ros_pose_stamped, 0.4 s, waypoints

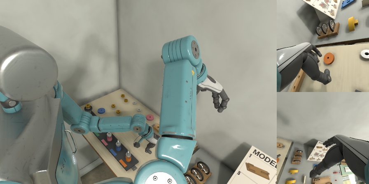R 553 -30 1295, 0 0 -100, 100 0 0, 96, tips 15 -12 123, 21 106 124, 4 106 125. L 512 155 837, -1 1 -100, -96 27 1, 35, tips 15 -12 111, 15 -81 112, 6 -44 74. Base. Camera 261 -415 1670, 19 79 -59, 98 -22 3
right_pose: {position: {x: 0.5526, y: -0.0298, z: 1.2948}, orientation: {x: -0.707, y: -0.707, z: 0.001, w: 0.000}}
right_gripper: {position: 0.0960}
right_thumb: {thumb_x: 0.0150, thumb_y: -0.0120, thumb_z: 0.1231}
right_index: {index_x: 0.0212, index_y: 0.1056, index_z: 0.1243}
right_middle: {middle_x: 0.0040, middle_y: 0.1063, middle_z: 0.1253}
left_pose: {position: {x: 0.5121, y: 0.1554, z: 0.8372}, orientation: {x: 0.602, y: -0.798, z: -0.005, w: 0.003}}
left_gripper: {position: 0.0352}
left_thumb: {thumb_x: 0.0150, thumb_y: -0.0125, thumb_z: 0.1112}
left_index: {index_x: 0.0153, index_y: -0.0815, index_z: 0.1118}
left_middle: {middle_x: 0.0063, middle_y: -0.0439, middle_z: 0.0738}
base: {forward: 0.0000, left: 0.0000, turn_left: 0.000}

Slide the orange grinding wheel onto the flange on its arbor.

right_pose: {position: {x: 0.5525, y: -0.0297, z: 1.2950}, orientation: {x: -0.707, y: -0.707, z: 0.000, w: 0.000}}
left_pose: {position: {x: 0.5326, y: 0.1379, z: 0.8220}, orientation: {x: 0.600, y: -0.800, z: -0.002, w: 0.003}}
left_thumb: {thumb_x: 0.0150, thumb_y: -0.0126, thumb_z: 0.1112}
left_index: {index_x: 0.0153, index_y: -0.0816, index_z: 0.1118}
left_middle: {middle_x: 0.0063, middle_y: -0.0439, middle_z: 0.0739}
base: {forward: 0.0001, left: 0.0000, turn_left: 0.000}
